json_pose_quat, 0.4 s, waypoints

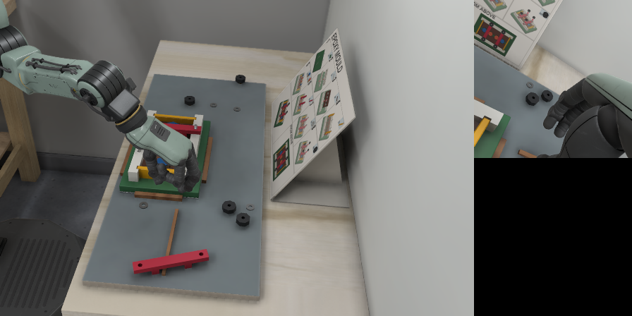R 588 -298 121, 1 1 -100, 98 -21 1, 35, tips 20 29 148, 31 83 150, 8 83 150, -13 49 79. Base. Camera 681 -1146 892, 4 77 -64, 100 0 7
{"arm": {"position": [0.588, -0.298, 0.121], "rotation": [0.001, -0.778, -0.629, -0.006], "gripper": 0.035, "thumb": [0.020, 0.029, 0.148], "index": [0.031, 0.083, 0.150], "middle": [0.008, 0.083, 0.150], "ring": [-0.013, 0.049, 0.079]}, "base": [0.000, 0.000, 0.000]}

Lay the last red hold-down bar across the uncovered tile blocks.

{"arm": {"position": [0.595, -0.369, 0.121], "rotation": [-0.002, -0.909, -0.417, -0.003], "ring": [-0.013, 0.049, 0.080]}}
